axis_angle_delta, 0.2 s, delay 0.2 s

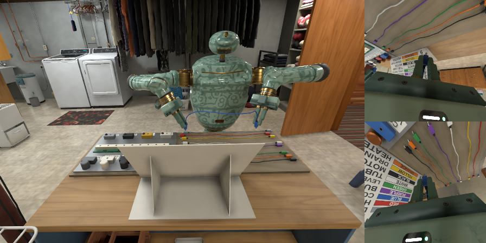R 530 -242 187, 22 50 -84, -92 39 -1, 12. L 527 90 188, 42 -36 -83, 68 73 2, 12. Base. Camera 1226 -232 537, -90 -2 -43, -1 100 -3

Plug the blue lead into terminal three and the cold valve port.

right position: -0.1 0.0 0.1; rotation: 0.95 -0.31 0.09 1.9; gripper: 0.0
left position: -0.2 -0.3 0.2; rotation: -0.92 -0.11 0.37 2.5; gripper: 0.0
base: 0.0 0.0 0.0
